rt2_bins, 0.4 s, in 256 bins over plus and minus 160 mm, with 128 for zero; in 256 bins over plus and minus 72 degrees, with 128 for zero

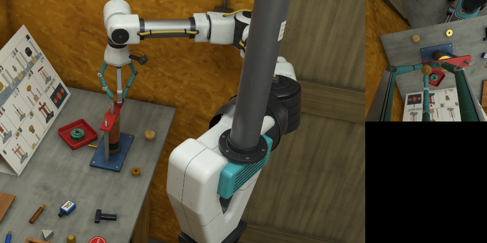R 585 -288 1002, 0 0 -100, 20 98 0, 23, tips 0 -16 198, 17 7 199, -16 10 199. Base. Camera -365 636 2078, 45 -60 -66, -76 -65 8

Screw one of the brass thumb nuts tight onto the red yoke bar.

0 128 129 128 128 128 42 225 128 128 128 128 129 128 128 128 128 128 128 128
